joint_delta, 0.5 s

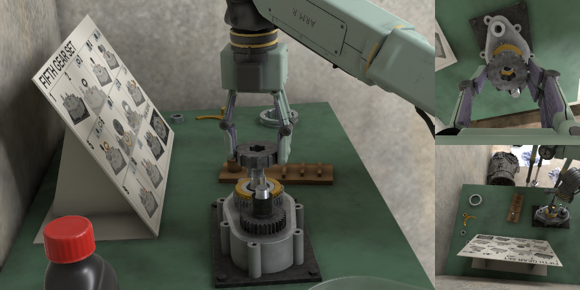R joints -89 109 65 108 63 106 50, 583 211 148, 0 0 -100, -97 -23 0, 63. Torso joints 568. Base. Camera 218 1015 527, 43 -81 -39, -89 -45 -5

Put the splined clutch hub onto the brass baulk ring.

R497495504509506494497491 B500500500
